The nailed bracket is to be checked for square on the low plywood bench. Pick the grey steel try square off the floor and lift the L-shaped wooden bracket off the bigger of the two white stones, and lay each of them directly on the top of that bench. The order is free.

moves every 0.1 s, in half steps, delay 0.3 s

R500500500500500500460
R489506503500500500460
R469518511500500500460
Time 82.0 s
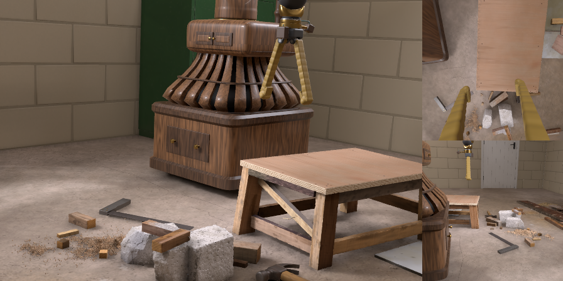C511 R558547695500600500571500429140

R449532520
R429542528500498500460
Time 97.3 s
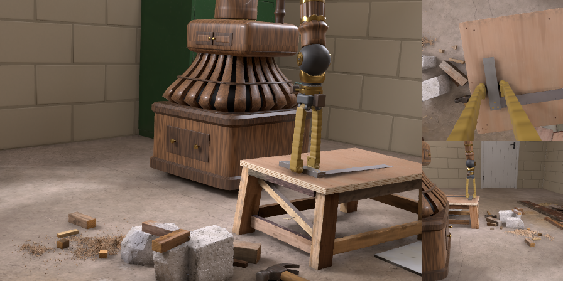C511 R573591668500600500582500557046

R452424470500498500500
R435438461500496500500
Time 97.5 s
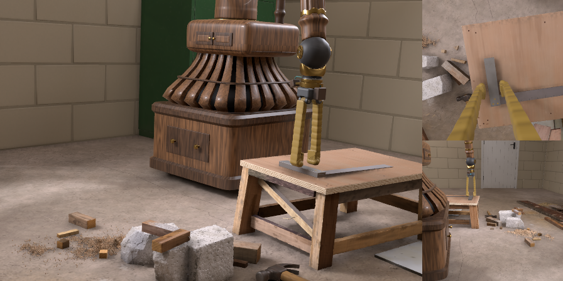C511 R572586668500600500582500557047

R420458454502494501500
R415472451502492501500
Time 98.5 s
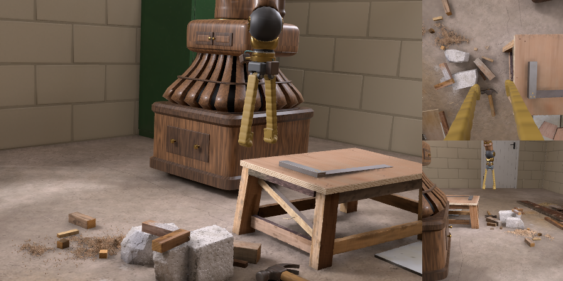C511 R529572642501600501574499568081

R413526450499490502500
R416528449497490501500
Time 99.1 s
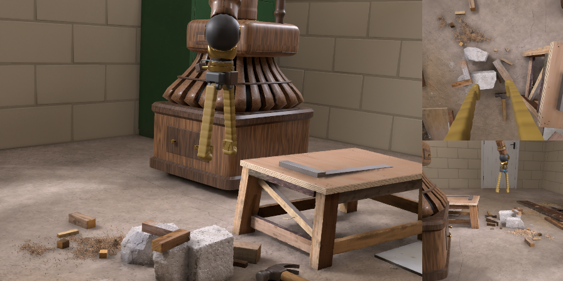C511 R499582624501600501564498577081

R427560457497492501500
R431564459496492503500
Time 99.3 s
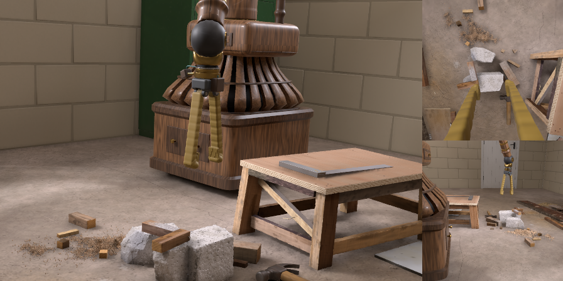C511 R490587619501600501561499579081

R439568466496494503500
R452568470
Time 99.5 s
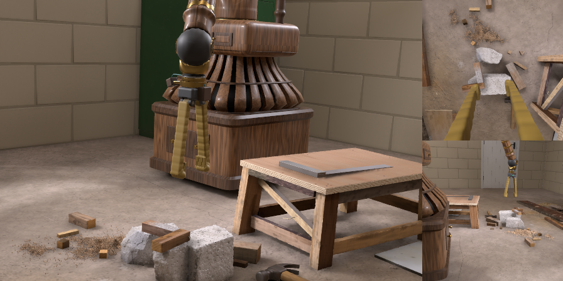C511 R482594614501600501559498581081

R468558479
R483544489
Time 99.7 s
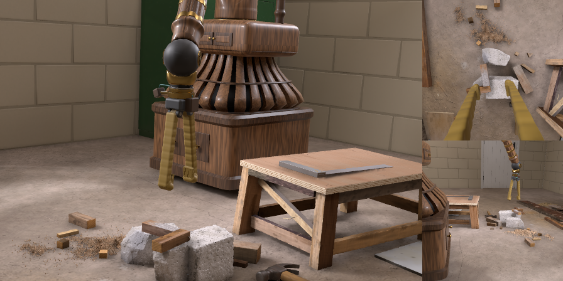C511 R476601610501600501557498582081

R494522495497498501500
hold
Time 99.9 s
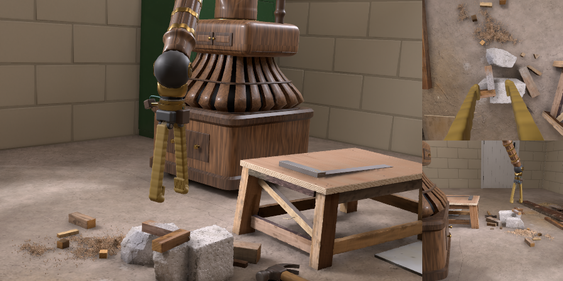C511 R473607608501600501557499582081

hold
hold
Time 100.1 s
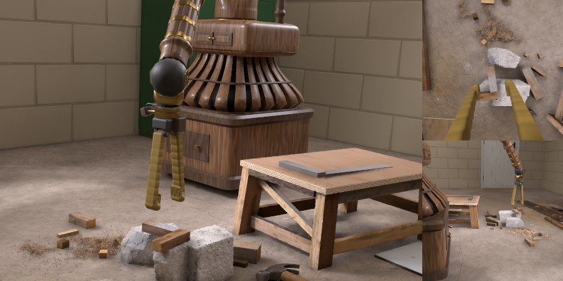C511 R472609608501600501557499582081

hold
hold
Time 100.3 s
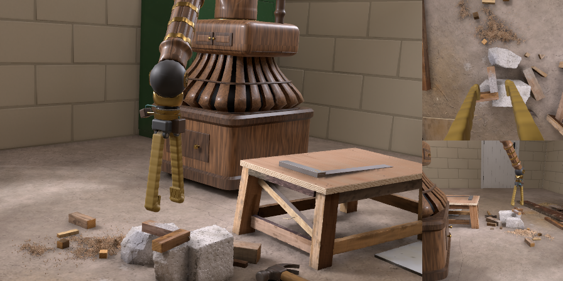C511 R472609608500600501557499582081

hold
R503498499
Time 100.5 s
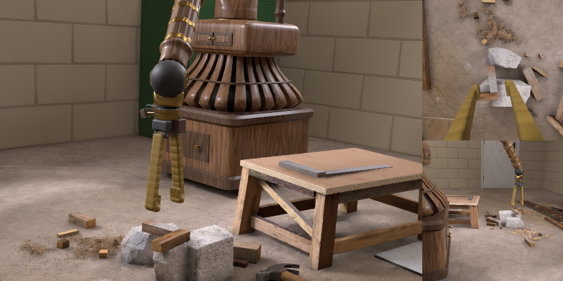C511 R473609608500600500557500582081

hold
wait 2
R500516500500500500478
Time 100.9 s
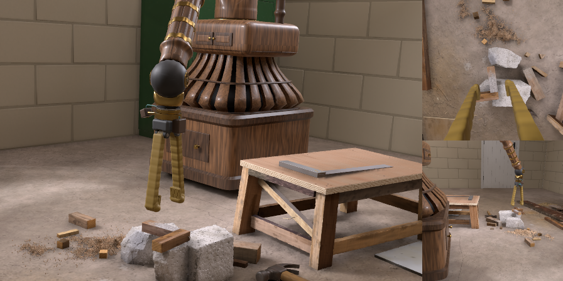C511 R473609608500600500557500582081

R503536499
R504554500
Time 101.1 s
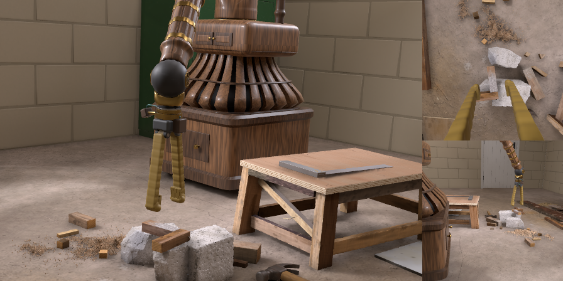C511 R473609608500600500557500582081

R504560500
R502554501
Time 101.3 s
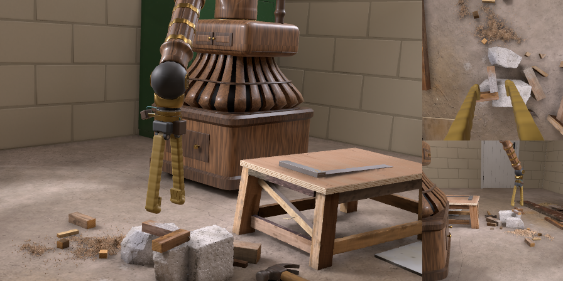C511 R473614608500600501557499582078

R500542500497500501475
R498530499
